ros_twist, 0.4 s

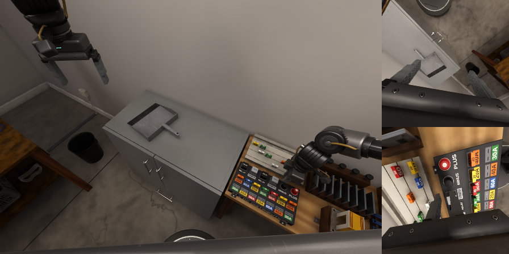R 380 -442 87, 0 0 -100, -84 55 0, 21. L 553 288 507, 0 0 -100, 0 100 0, 110. Base. Camera 126 -4 806, 61 -3 -79, -5 -100 0

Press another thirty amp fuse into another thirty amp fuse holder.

right_twist: {linear: {x: 0.222, y: 0.018, z: -0.006}, angular: {x: 0.00, y: 0.00, z: 0.00}}
right_gripper: {position: 0.021}
left_twist: {linear: {x: 0.000, y: 0.000, z: 0.000}, angular: {x: 0.00, y: 0.00, z: 0.00}}
left_gripper: {position: 0.110}
cmd_vel: {linear: {x: 0.000, y: 0.000}, angular: {z: 0.000}}
